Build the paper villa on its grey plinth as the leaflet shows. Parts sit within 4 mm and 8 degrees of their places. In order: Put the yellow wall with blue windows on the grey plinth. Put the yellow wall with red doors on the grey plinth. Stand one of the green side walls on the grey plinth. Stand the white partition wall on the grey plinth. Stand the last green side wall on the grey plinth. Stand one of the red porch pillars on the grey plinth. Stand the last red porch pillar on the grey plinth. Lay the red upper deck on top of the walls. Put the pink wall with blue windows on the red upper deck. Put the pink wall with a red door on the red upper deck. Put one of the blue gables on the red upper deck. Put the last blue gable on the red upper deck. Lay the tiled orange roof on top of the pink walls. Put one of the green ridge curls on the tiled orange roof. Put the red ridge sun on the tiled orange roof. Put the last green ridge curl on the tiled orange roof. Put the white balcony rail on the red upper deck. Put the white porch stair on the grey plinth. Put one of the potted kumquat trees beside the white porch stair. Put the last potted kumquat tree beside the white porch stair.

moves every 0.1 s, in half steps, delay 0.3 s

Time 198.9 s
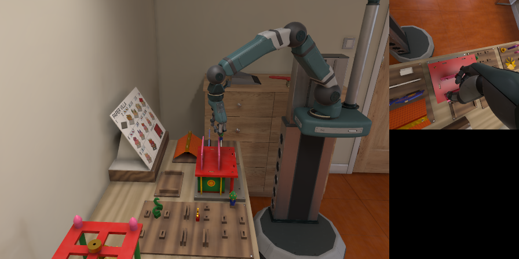C524 R522623538477580556531560426010t515540624i523564594m505566599e601531551

R494508540500560500500
R494510540500562500500
R494510540500562500500
R494512540500562500500
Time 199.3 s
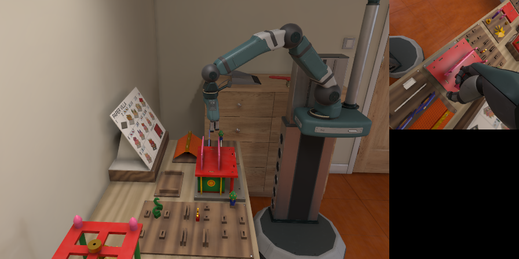C524 R522625547505580560495560420010t515540624i523564594m505566599e598533554

R496514540500562502500
R498516543500562502500
R498518543500560500500
R498520541500560500500
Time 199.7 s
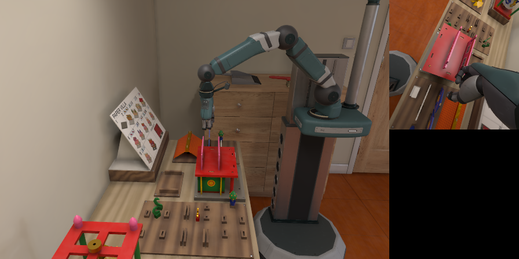C524 R521627555532580551459560432010t515540624i523564594m505566599e595534559

R500524541500562500500
R501528544500562500500
R501534544500560500500
R502542542500560500500
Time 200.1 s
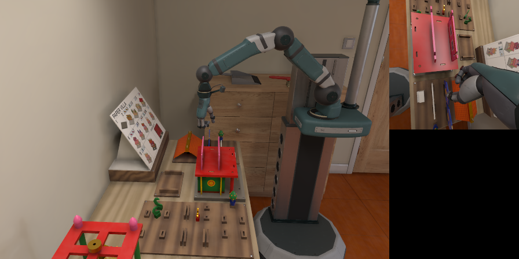C524 R522632564551580532432560458010t515540624i523564594m505566599e593536564

R503548538500556502500
R502556532500546502500
R502558523500534500500
R503548513500520500500
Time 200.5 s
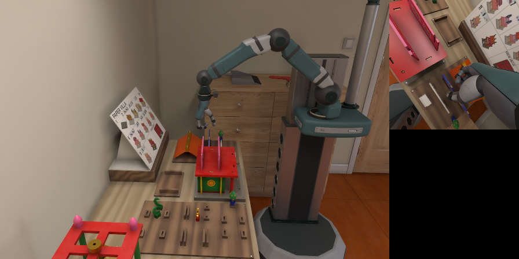C524 R523641572560580506421560492010t515540624i523564594m505566599e591539570

R503532505
R500514500
R500504500
hold
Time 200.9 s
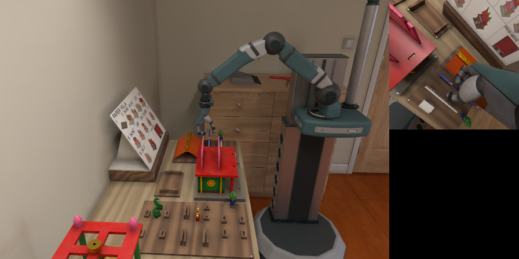C524 R523651575560580496421561506010t515540624i523564594m505566599e588542572

hold
R500514500
R500528500
R498542500
R500550500
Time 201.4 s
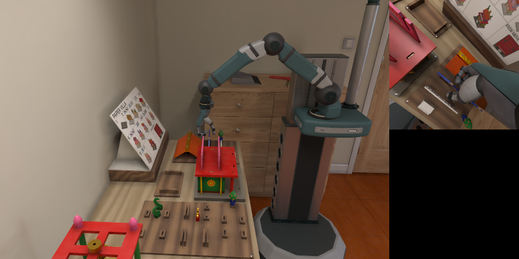C524 R523652575560580496420560505010t515540624i523564594m505566599e587543572

R500552500
R500548498
R502530499500498502500
R504514499500496502500
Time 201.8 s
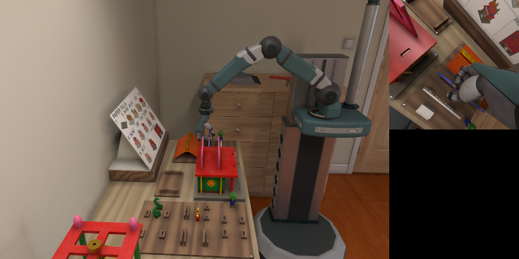C524 R523662575560580496421561505010t515540624i523564594m505566599e583548572

R506502501500494500500
R506500501500494500500
R502500500500496500500
hold
